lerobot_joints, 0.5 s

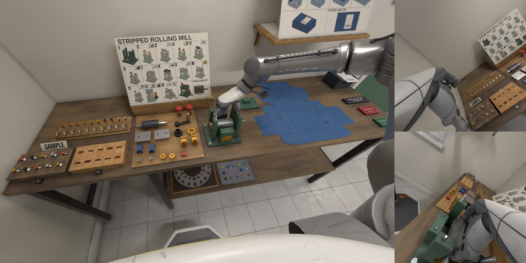R joints 81 67 -92 105 128 -45 -55, 573 -206 99, -9 1 -100, 0 100 1, 49, tips 12 8 134, 17 97 136, 7 48 68, -11 46 60. L joints -2 89 48 122 95 -97 32, 435 517 445, 0 0 -100, -100 0 0, 104, tips 9 10 133, 25 -112 135, 6 -113 135, -11 -113 131. Torso joints 718. Base. Head -9 51. Camera 129 -11 602, 61 -10 -78, -16 -99 0
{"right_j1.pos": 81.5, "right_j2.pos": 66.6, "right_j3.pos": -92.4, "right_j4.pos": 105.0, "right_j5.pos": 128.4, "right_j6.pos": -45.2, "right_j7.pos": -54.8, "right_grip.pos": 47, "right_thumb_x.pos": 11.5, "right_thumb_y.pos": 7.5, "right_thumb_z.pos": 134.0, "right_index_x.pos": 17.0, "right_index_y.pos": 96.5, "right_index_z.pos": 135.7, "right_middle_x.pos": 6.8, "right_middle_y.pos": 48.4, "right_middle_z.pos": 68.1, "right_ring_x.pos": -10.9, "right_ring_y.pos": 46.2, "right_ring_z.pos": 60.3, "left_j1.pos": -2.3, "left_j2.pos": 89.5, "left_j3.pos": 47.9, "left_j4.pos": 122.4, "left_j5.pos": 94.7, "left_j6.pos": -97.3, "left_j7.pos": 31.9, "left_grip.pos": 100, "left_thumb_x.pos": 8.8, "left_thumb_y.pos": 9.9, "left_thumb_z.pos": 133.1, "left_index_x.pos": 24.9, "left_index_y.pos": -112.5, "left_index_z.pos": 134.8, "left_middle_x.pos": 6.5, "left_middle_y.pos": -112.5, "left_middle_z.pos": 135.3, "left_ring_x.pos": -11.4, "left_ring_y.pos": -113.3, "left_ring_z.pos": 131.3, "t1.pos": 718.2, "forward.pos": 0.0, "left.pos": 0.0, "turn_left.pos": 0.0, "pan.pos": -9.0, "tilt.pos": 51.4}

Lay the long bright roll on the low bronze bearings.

{"right_j1.pos": 81.5, "right_j2.pos": 66.5, "right_j3.pos": -92.4, "right_j4.pos": 104.8, "right_j5.pos": 128.4, "right_j6.pos": -45.4, "right_j7.pos": -54.8, "right_grip.pos": 51, "right_thumb_x.pos": 10.7, "right_thumb_y.pos": 4.1, "right_thumb_z.pos": 134.0, "right_index_x.pos": 17.3, "right_index_y.pos": 101.0, "right_index_z.pos": 136.1, "right_middle_x.pos": 6.8, "right_middle_y.pos": 47.9, "right_middle_z.pos": 68.5, "right_ring_x.pos": -10.8, "right_ring_y.pos": 45.4, "right_ring_z.pos": 60.9, "left_j1.pos": -2.3, "left_j2.pos": 89.5, "left_j3.pos": 47.8, "left_j4.pos": 122.4, "left_j5.pos": 94.7, "left_j6.pos": -97.2, "left_j7.pos": 31.9, "left_grip.pos": 100, "left_thumb_x.pos": 8.8, "left_thumb_y.pos": 9.9, "left_thumb_z.pos": 133.1, "left_index_x.pos": 24.9, "left_index_y.pos": -112.5, "left_index_z.pos": 134.8, "left_middle_x.pos": 6.5, "left_middle_y.pos": -112.5, "left_middle_z.pos": 135.3, "left_ring_x.pos": -11.4, "left_ring_y.pos": -113.3, "left_ring_z.pos": 131.3, "t1.pos": 718.2, "forward.pos": -0.2, "left.pos": -0.1, "turn_left.pos": 0.0, "pan.pos": -9.0, "tilt.pos": 51.4}
